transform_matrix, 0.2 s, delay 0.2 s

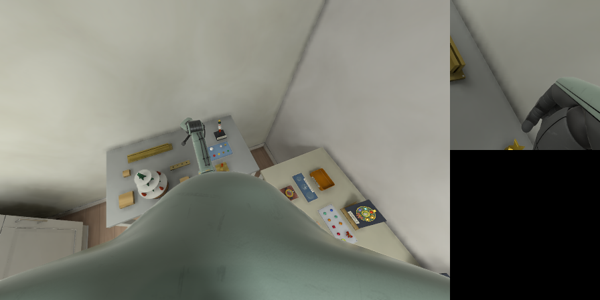R 681 212 914, 22 -12 -97, 73 68 8, 23, tips 19 27 149, 20 86 150, 8 53 90, -14 48 79. Base. Camera 96 0 1718, 49 0 -87, -1 -100 0
matrix: -0.646 0.732 0.216 0.681 0.727 0.676 -0.120 0.212 -0.234 0.080 -0.969 0.914; gripper: 0.023; thumb: 0.019 0.027 0.149; index: 0.020 0.086 0.150; middle: 0.008 0.053 0.090; ring: -0.014 0.048 0.079
base: 0.000 0.000 0.000

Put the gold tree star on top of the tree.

matrix: -0.326 0.941 0.086 0.743 0.922 0.337 -0.193 0.194 -0.210 0.016 -0.977 0.889; middle: 0.007 0.053 0.089; ring: -0.013 0.048 0.079
